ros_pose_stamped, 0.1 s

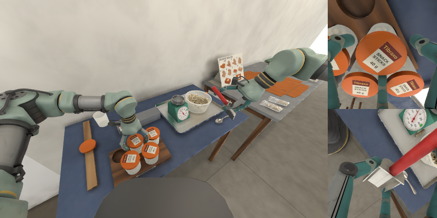R 504 -291 1046, 18 43 -88, 86 -50 -7, 89, tips 0 -11 147, 68 41 144, -54 42 145. L 438 148 882, -1 0 -100, 89 45 -1, 97, tips 0 56 146, 49 -28 147, -49 -28 147. Base. Head 0 40. Camera 111 -1 1366, 76 0 -65, 0 -100 0
right_pose: {position: {x: 0.5043, y: -0.2910, z: 1.0461}, orientation: {x: -0.846, y: -0.476, z: -0.189, w: 0.148}}
right_gripper: {position: 0.0891}
right_thumb: {thumb_x: 0.0000, thumb_y: -0.0107, thumb_z: 0.1471}
right_index: {index_x: 0.0678, index_y: 0.0407, index_z: 0.1443}
right_middle: {middle_x: -0.0537, middle_y: 0.0416, middle_z: 0.1452}
left_pose: {position: {x: 0.4378, y: 0.1481, z: 0.8817}, orientation: {x: -0.523, y: -0.853, z: 0.003, w: 0.005}}
left_gripper: {position: 0.0965}
left_thumb: {thumb_x: 0.0000, thumb_y: 0.0560, thumb_z: 0.1464}
left_index: {index_x: 0.0490, index_y: -0.0280, index_z: 0.1467}
left_middle: {middle_x: -0.0489, middle_y: -0.0280, middle_z: 0.1468}
base: {forward: 0.0000, left: 0.0000, turn_left: 0.000}
head: {pan: 0.000, tilt: 0.699}

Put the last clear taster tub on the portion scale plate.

right_pose: {position: {x: 0.5043, y: -0.2909, z: 1.0464}, orientation: {x: -0.846, y: -0.476, z: -0.189, w: 0.148}}
right_gripper: {position: 0.0741}
right_thumb: {thumb_x: 0.0000, thumb_y: 0.0117, thumb_z: 0.1334}
right_index: {index_x: 0.0659, index_y: 0.0309, index_z: 0.1462}
right_middle: {middle_x: -0.0484, middle_y: 0.0205, middle_z: 0.1468}
left_pose: {position: {x: 0.4482, y: 0.1612, z: 0.9146}, orientation: {x: -0.512, y: -0.859, z: 0.002, w: -0.004}}
left_gripper: {position: 0.0967}
left_thumb: {thumb_x: 0.0000, thumb_y: 0.0563, thumb_z: 0.1464}
left_index: {index_x: 0.0491, index_y: -0.0282, index_z: 0.1467}
left_middle: {middle_x: -0.0487, middle_y: -0.0280, middle_z: 0.1469}
base: {forward: 0.0000, left: -0.0001, turn_left: 0.000}
head: {pan: 0.001, tilt: 0.699}
